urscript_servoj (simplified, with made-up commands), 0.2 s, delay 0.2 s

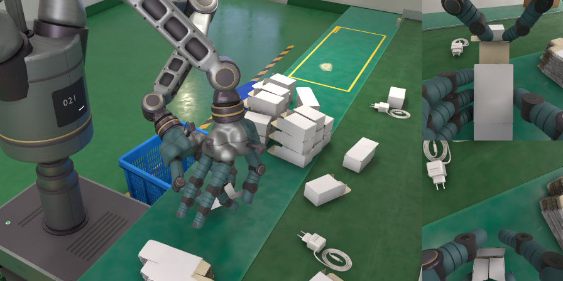R joints -10 62 -6 76 140 -37 -31, 890 -121 149, 25 -11 -96, -39 -92 1, 18, tips 0 -24 232, 37 164 207, 0 22 234, -37 164 207. L joints 37 89 39 113 -13 -59 17, 780 -66 84, 85 -34 -41, -37 -93 -1, 59, tips 0 46 232, 37 -41 235, 0 -41 235, -37 -41 235. Torso joints 169. Camera 1262 -975 969, -40 73 -56, 87 49 2
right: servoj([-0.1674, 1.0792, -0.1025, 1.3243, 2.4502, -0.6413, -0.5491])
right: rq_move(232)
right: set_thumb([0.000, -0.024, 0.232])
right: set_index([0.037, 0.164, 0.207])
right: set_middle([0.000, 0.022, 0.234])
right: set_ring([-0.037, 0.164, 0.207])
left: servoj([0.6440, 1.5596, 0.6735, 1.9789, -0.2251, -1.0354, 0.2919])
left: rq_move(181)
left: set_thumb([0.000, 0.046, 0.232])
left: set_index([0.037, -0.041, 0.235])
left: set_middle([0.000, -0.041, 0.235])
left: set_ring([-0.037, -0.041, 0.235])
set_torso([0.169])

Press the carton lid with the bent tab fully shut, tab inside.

right: servoj([-0.1840, 1.0436, -0.1003, 1.4122, 2.3910, -0.6008, -0.4681])
left: servoj([0.6440, 1.5599, 0.6735, 1.9792, -0.2266, -1.0361, 0.2919])
left: rq_move(200)
left: set_thumb([0.000, 0.039, 0.231])
left: set_index([0.037, -0.036, 0.234])
left: set_middle([0.000, -0.037, 0.234])
left: set_ring([-0.037, -0.037, 0.234])
